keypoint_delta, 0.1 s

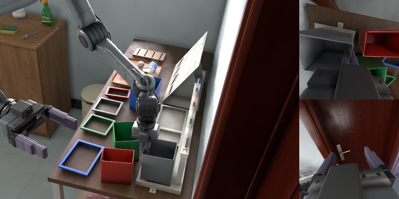R -162 511 529, 90 4 -43, -44 0 -90, 94. L 60 892 874, 4 100 -8, -97 6 22, 7. Base. Camera 1797, 5 59 80, 100 -9 0

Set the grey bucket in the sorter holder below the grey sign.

R500500500 L499505502508499498494500501 B500500500
